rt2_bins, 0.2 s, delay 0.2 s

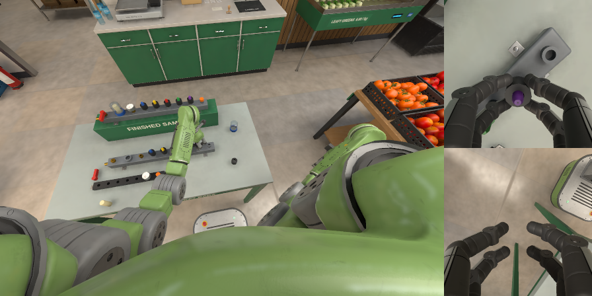R 268 -531 970, -1 0 -100, -42 91 0, 22, tips 18 -19 146, 18 19 147, -18 19 146, -18 -19 146. L 533 51 900, 0 0 -100, -73 -68 0, 14, tips 19 15 146, 18 -15 146, -18 -15 146, -18 16 146. Base. Head -10 62. Camera 96 -13 1641, 46 -8 -88, -18 -98 0

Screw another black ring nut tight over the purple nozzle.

0 128 128 128 128 128 128 210 128 128 128 128 128 128 128 128 128 128 128 128 128 128 128 128 128 128 200 128 130 128 128 126 128 128 127 128 128 130 128 128 128 128 128 128
